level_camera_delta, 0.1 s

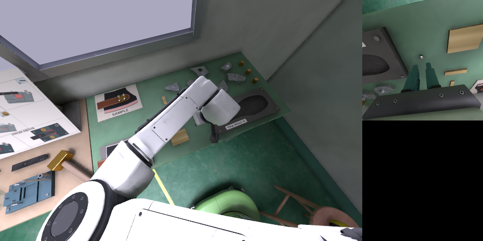R 82 500 222, -11 95 29, -93 0 -38, 20. Base. Head -22 67. Camera 552, 0 92 39, 100 0 0

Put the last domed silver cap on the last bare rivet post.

R501510500 B500500500 E500500
